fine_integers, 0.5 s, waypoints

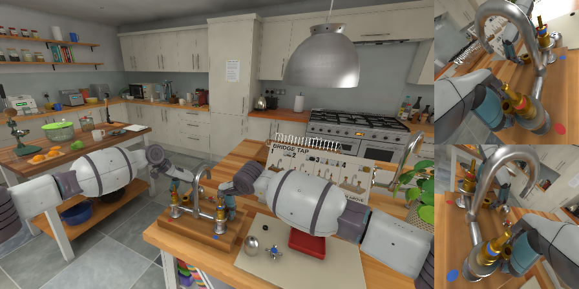R 757 242 72, 0 0 -100, 72 69 0, 39, tips 21 27 152, 30 87 155, 6 85 154. L 760 443 73, 0 0 -100, -70 72 0, 39, tips 21 -28 153, 30 -89 155, 5 -86 154. Base. Head 23 22. Camera 167 37 617, 85 36 -38, 39 -92 0
75741,24215,7204,12342,28856,30,3882,2068,2699,15242,3028,8700,15509,569,8543,15428,75966,44329,7328,-11785,29096,-44,3939,2115,-2752,15316,2981,-8884,15455,549,-8578,15437,0,0,0,4022,3856

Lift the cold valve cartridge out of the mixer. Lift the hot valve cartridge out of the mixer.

75510,24425,15259,12344,28851,34,5008,2081,2246,15328,2976,9287,15415,569,9343,15428,75815,44179,15339,-11781,29093,-42,5071,2111,-2141,15319,2982,-9296,15457,550,-9448,15441,12,0,-2,3995,3861
